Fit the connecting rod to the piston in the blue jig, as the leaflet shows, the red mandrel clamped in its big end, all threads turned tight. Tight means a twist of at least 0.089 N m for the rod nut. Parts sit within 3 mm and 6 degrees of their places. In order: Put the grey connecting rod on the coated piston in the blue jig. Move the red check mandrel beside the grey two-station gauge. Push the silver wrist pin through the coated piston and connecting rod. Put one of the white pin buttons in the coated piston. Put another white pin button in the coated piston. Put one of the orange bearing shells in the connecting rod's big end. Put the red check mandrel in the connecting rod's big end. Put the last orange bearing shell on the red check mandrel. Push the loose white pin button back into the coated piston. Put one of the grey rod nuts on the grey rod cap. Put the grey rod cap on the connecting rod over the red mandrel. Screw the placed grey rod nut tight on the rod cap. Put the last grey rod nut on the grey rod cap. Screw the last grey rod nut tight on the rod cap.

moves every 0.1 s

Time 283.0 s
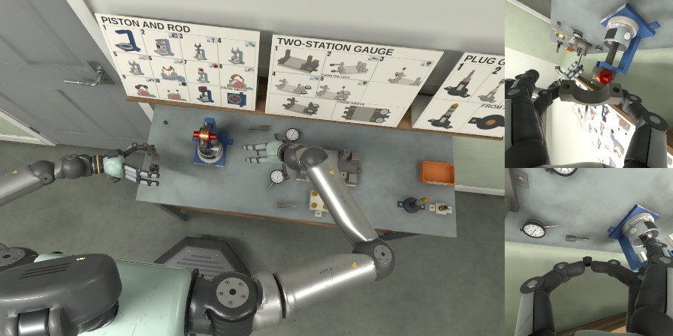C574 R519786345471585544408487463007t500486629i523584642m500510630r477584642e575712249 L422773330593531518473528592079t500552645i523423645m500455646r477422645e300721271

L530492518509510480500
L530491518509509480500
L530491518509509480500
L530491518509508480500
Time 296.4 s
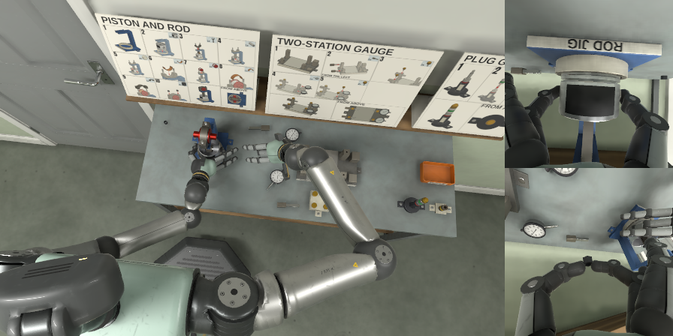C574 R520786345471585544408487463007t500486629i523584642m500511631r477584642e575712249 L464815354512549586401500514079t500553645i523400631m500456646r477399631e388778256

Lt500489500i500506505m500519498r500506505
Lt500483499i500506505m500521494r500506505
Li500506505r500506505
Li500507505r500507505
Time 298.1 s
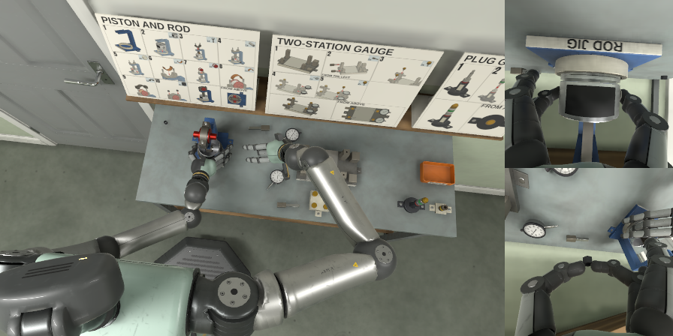C574 R520787345471585544408487463007t500486629i523584642m500510631r477584642e575712249 L464815354512549586401500514077t500552645i523422645m500457644r477421645e388778256

Lt500485500r500502501
Lm500520497r500501500
Lt500484499
hold
Lt500485499
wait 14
Lt500486499
hold
hold
Lt500485499
hold
hold
Lt500486499
hold
hold
hold
Lt500485500
L500498499
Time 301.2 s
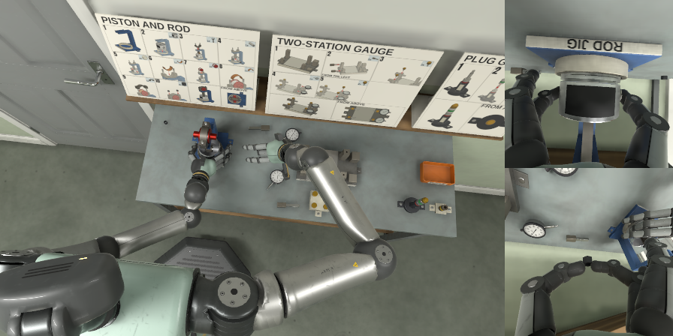C574 R520787345471585544408487463007t500486629i523584642m500510631r477584642e575712249 L464815354512549586401500514077t500552645i523422645m500457644r477423645e388778256

L501498499
hold
L500499499
hold
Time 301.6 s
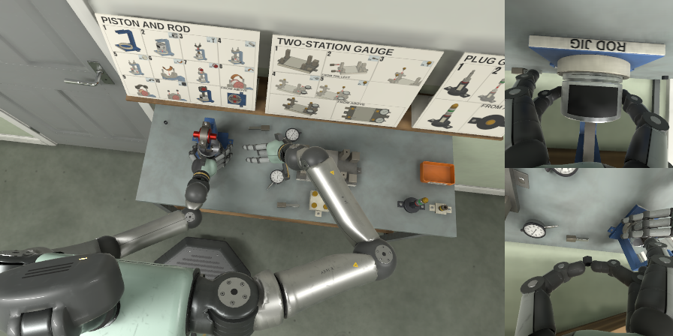C574 R520786345471585544408487463007t500486629i523584642m500510631r477584642e575712249 L464815354512549586401500514077t500552645i523422645m500457644r477423645e389778256

hold
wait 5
R491495498500496499500
R482490497499492499500
R469483497499486498500
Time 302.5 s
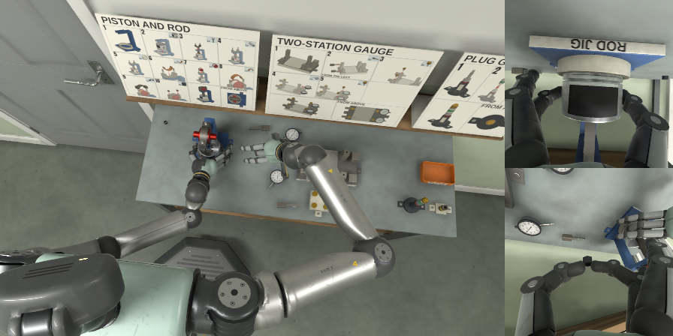C574 R516785344469585541410488458007t500486629i523584642m500510631r477584642e574712251 L465815354512549586401500514077t500552645i523422645m500457644r477423645e389778256

R458477496498480497500
R450472495498476497500
R445470494499474498500
R443470494499473499500t500504497i500498501m500493496r500498501
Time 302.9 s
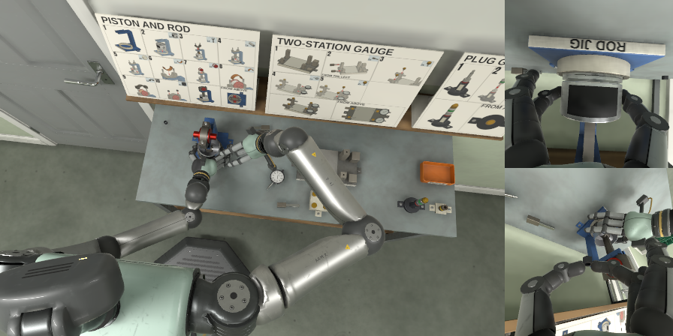C574 R496774343460587527429490430007t500486630i523584642m500510631r477584642e568712265 L464815354512549586401500514077t500552645i523422645m500457644r477423645e389778256

R444470494500473501500t500504498i500497501m500494497r500497502e477487542
R444472495500472502500t500504497m500493496r500496502e477478539
R449479497501473502500t500503498m500495497r500499501e474478538
R460497503501477503500i500501500r500501500e475490530
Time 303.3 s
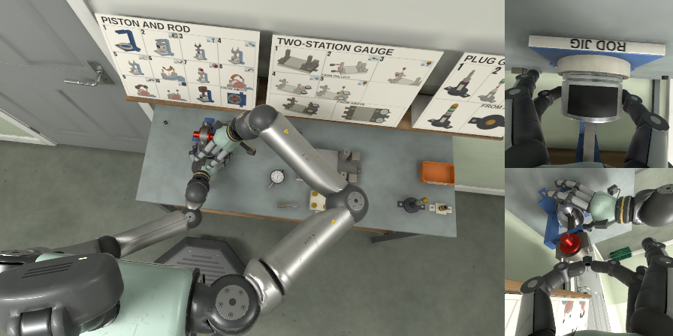C574 R472763341451587509464489407007t500486629i523581643m500510631r477581643e558704282 L464815354512549586401500514077t500552645i523422645m500457644r477423645e389778256

R471514508501481503500i500502499r500502499
R482519508501486503500i500502499r500502499
R489516507501491502500t500504498
R494508503501496501500
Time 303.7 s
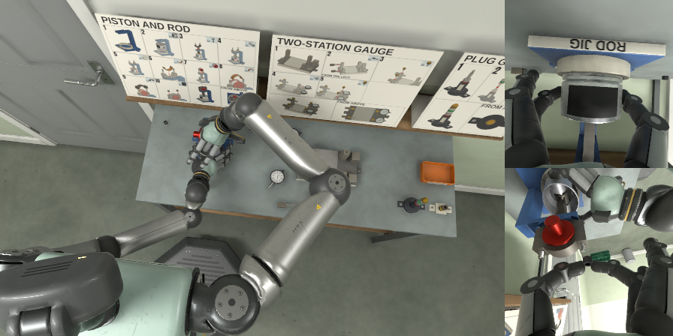C574 R463770344446584498486489402007t500486629i523583643m500510631r477583642e550706290 L464815355512549586401500514077t500552645i523422645m500457644r477423645e389778256

L499498498
Ri500501500
hold
hold
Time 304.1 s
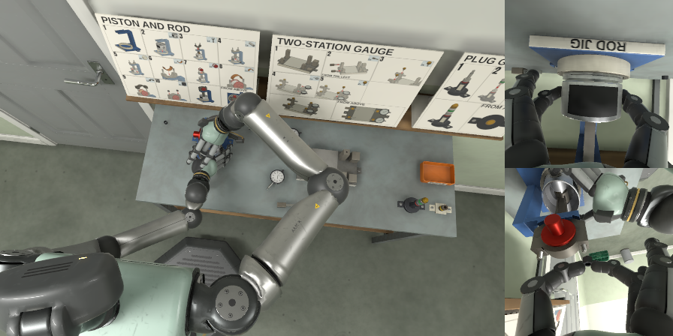C574 R463770345446584498487489401007t500486629i523584642m500510631r477583642e549706290 L464815354512549586401500514077t500552645i523422645m500457644r477423645e389778256

hold
hold
R498499499
hold
R498499499
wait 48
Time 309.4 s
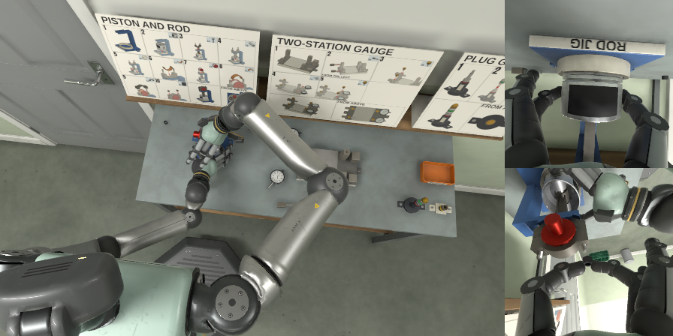C574 R463770345446584498487489401007t500486629i523584642m500510631r477583642e549706291 L464815354512549586401500514077t500552645i523422645m500457644r477423645e389778256

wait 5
R499499499501500500500
R499500499503500499500
R500501499505500499500
R500502499506500499500
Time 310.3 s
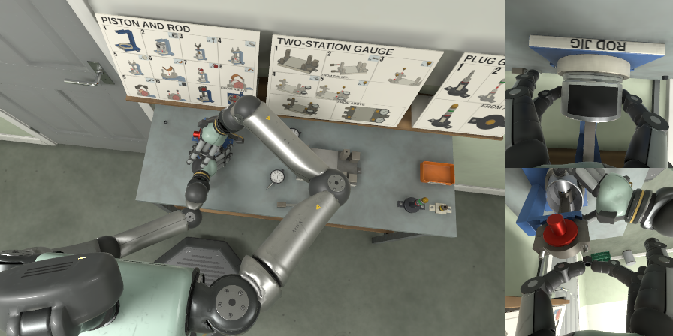C574 R463771345447585502487494401007t500486629i523584642m500510631r477583642e550707290 L464815354512549586401500514077t500552645i523422645m500457644r477423645e389778256

R500502499505500498500
R500501499503500499500
hold
hold
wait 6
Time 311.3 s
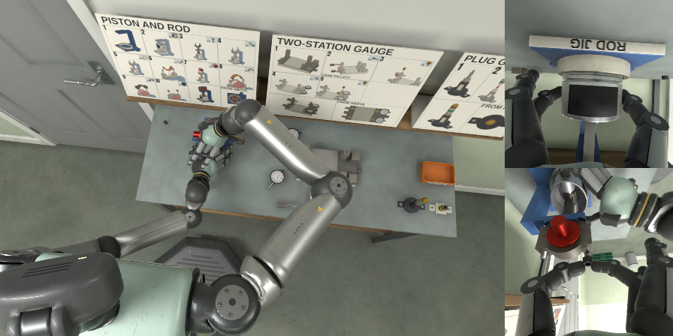C574 R463771345448585505487498401007t500486629i523584642m500510631r477583642e552707288 L464815354512549586401500514077t500552645i523422645m500457644r477423645e389778256

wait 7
Rt500504497m500496498
hold
hold
hold
